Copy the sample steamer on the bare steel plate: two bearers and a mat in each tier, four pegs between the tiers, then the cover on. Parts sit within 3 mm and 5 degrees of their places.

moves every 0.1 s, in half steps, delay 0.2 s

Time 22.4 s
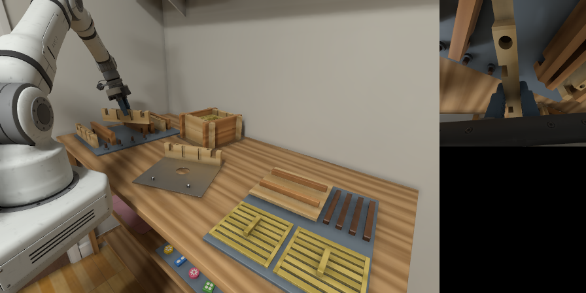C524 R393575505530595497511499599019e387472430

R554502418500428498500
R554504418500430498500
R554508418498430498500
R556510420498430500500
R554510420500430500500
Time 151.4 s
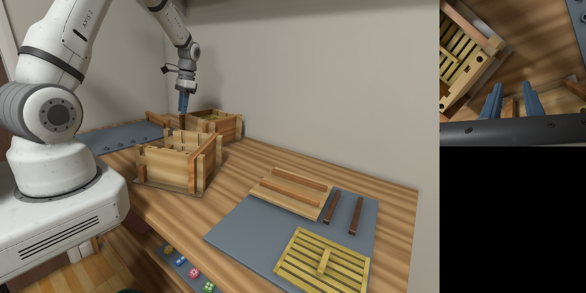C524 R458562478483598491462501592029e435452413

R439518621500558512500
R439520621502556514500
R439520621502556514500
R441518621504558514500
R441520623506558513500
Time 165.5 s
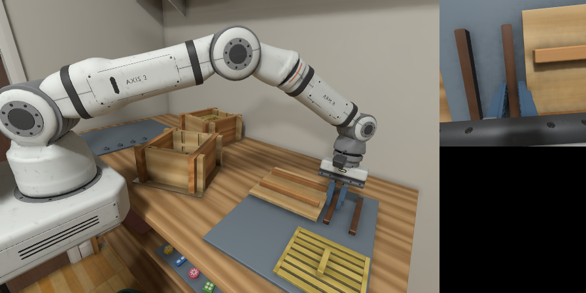C524 R581604377490599488420500560014e505503372

hold
R496482501
R488454504
R466430515500498500500
R435422529500496500500
R408426540500494502500
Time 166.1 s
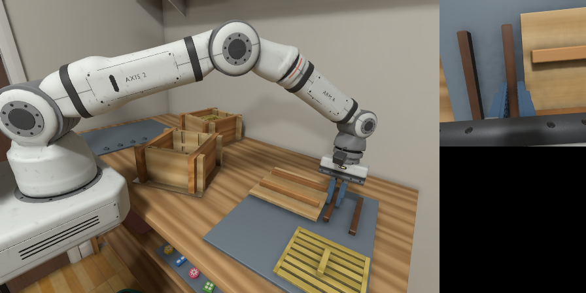C524 R579598378490599488420500560013e502495372

R395436544501492504500
R387450547502492504500
R385458549502492504500
R382462552501490504500
R382468552501490504500
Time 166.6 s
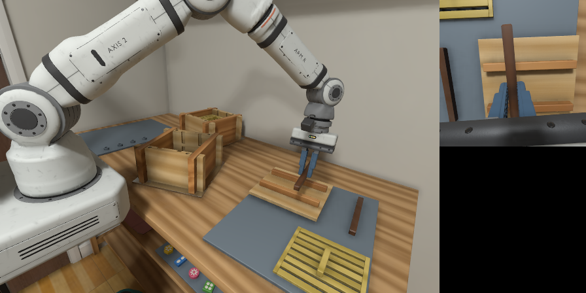C524 R555582389490599488416499555013e484467377

R382472552502490504500
R380474552502492504500
R380478552501492504500
R380482552501490504500
R380484552501490504500
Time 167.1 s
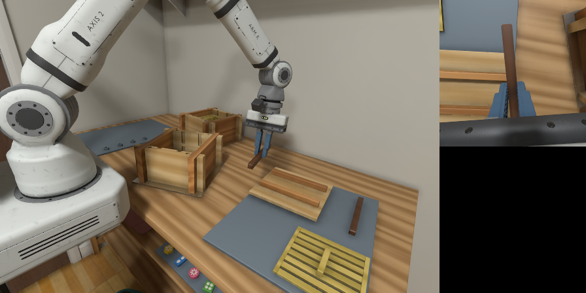C524 R527574401490599488412497548013e468454381

R378484552502492504500
R378488554502492504500
R378492554502492504500
R380494554501490504500
R380496552501490504500
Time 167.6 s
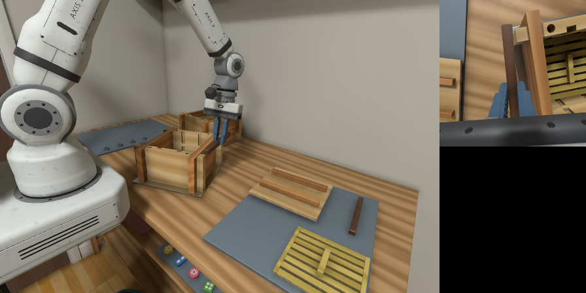C524 R495570414489599488409495541013e449444385

R387500549501492504500
R403504543502494504500
R422504534502494504500
R443504528
R464504519500498502500
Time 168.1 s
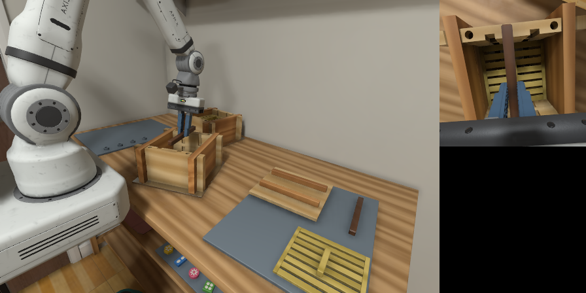C524 R466570426488598487406493533013e435439388

R483502508
hold
hold
hold
R502510502
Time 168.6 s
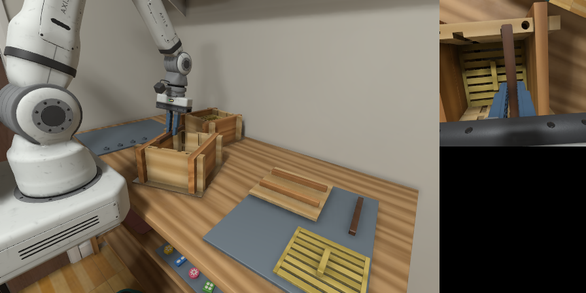C524 R458570430487598487405492531013e432439390

R502520500
R500520500
R500514500
R504508498
R508504497500500498500
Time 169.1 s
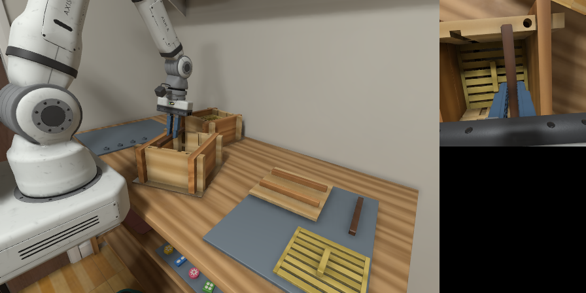C524 R458573430487598487405492531013e433440392

R506504499497500490500
R502504500496500484500
R498506500496500486500
R498508500
hold
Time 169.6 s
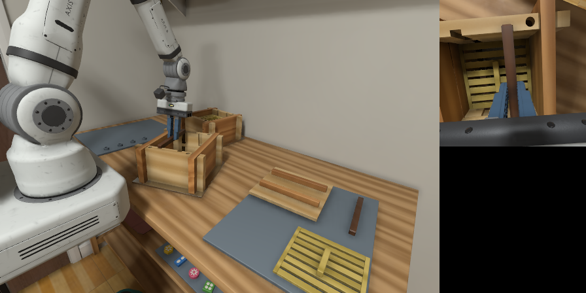C524 R459575430493599486405498531013e433441393

hold
hold
R500512500
R500528500
R498538500
